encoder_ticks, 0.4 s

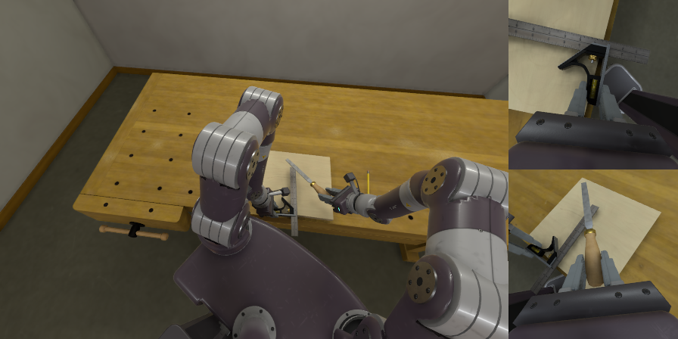R joints -14 37 37 99 110 39 11, 416 39 108, 16 65 -74, 97 -23 0, 30. L joints 17 23 69 110 140 37 -35, 262 161 38, 24 -33 -91, -81 -59 0, 27. Torso joints 856. Camera -5 44 836, 40 32 -86, 63 -77 0
1886,2471,2464,3169,3296,2495,2168,30,2238,2306,2831,3297,3645,2466,1645,27,856

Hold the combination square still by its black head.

1830,2468,2539,3172,3623,2520,2052,0,2238,2307,2831,3295,3645,2466,1644,0,857
